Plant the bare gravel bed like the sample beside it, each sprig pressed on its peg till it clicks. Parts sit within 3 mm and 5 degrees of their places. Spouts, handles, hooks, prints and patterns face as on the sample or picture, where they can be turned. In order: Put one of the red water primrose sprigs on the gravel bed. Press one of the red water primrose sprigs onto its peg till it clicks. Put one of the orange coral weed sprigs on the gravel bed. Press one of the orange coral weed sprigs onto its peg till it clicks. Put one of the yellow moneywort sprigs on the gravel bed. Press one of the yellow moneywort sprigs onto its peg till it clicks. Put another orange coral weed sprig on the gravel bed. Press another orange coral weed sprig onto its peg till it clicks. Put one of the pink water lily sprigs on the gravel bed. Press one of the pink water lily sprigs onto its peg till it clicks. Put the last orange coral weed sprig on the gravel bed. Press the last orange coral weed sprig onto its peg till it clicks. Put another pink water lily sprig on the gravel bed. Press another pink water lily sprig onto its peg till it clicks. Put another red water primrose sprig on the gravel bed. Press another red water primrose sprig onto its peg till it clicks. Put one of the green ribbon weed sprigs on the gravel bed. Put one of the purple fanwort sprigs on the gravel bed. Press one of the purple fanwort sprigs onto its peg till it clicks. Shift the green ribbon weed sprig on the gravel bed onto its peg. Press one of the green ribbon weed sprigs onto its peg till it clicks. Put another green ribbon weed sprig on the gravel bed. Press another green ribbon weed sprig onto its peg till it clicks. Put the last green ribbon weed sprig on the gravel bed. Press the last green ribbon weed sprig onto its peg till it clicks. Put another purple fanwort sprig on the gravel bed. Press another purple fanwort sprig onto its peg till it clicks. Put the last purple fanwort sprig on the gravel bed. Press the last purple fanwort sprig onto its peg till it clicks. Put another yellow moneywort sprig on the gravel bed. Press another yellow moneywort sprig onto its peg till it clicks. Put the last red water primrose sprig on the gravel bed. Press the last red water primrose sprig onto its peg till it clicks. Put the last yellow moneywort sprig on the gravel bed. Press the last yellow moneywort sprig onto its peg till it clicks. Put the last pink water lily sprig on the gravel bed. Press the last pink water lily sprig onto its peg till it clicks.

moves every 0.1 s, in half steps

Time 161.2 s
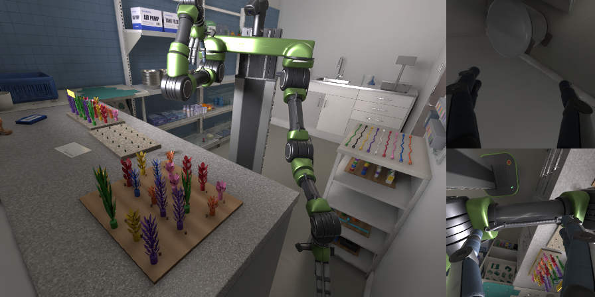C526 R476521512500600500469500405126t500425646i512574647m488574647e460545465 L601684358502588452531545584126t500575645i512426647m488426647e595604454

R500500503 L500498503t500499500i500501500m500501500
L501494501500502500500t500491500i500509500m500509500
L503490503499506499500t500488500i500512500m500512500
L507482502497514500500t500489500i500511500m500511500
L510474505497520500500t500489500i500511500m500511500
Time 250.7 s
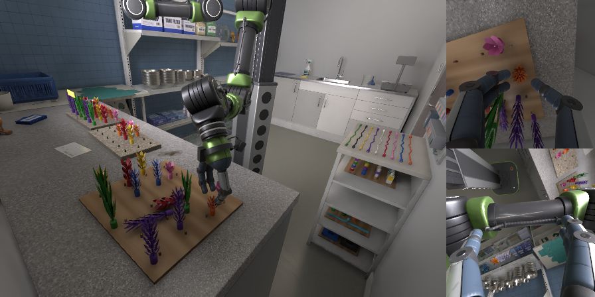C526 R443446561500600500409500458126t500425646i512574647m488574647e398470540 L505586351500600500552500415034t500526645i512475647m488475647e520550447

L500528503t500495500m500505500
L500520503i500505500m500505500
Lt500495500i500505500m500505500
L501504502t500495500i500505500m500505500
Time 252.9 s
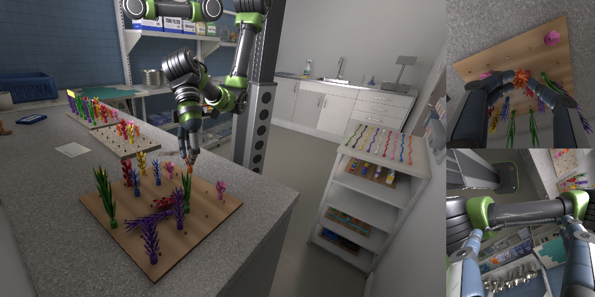C526 R443446561500600500409500458126t500425646i512574647m488574647e398470540 L485573376500600500541500409018t500518645i512483646m488483646e518553458

L408496624504522502500t500495498i500505499m500504499
L408496624503524503500
L408498624503524503500
L408498621503526503500
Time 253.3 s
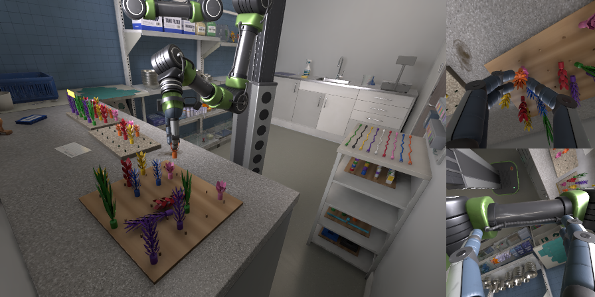C526 R443446561500600500409500458126t500425646i512574647m488574647e398470540 L470572395499600501529501404018t500518645i512483647m488483646e519555467

L408498621503526503500
L407498623503526503500
L407498623503526503500
L407496623503524503500
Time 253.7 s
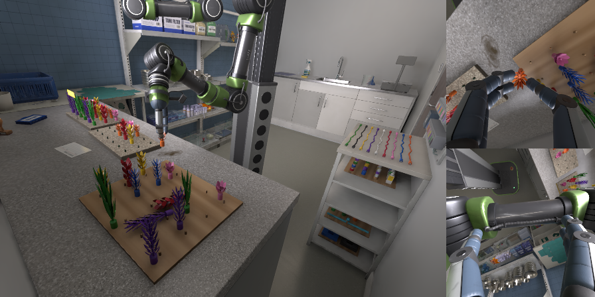C526 R443446561500600500409500458126t500425646i512574647m488574647e398470540 L455572414498600502516502401018t500518645i512483647m488483646e519555472

L408496621503524503500
L407496623503524503500
L408498621503522500500
L410498620503520500500
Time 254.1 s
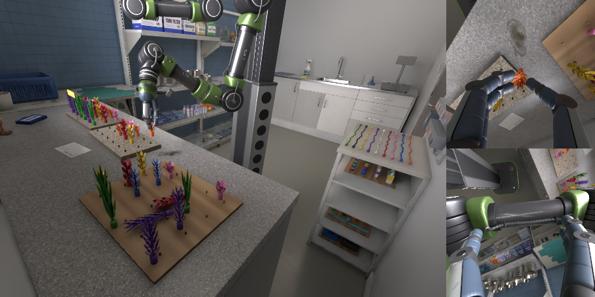C526 R443446561500600500409500458126t500425646i512574647m488574647e398470540 L440572433498600503503503400018t500518645i512483647m488483646e515555474

L411498616501518502500
L420498607503514503500
L429500594503512503500
L449512570
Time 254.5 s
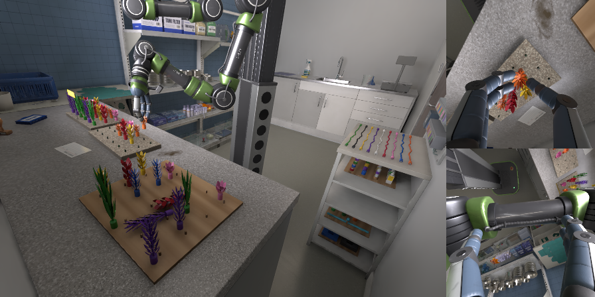C526 R443446561500600500409500458126t500425646i512574647m488574647e398470540 L427572450498600504495504400018t500518645i512483647m488483646e507553476

L467526545
L483532524
L495530509
L501522504
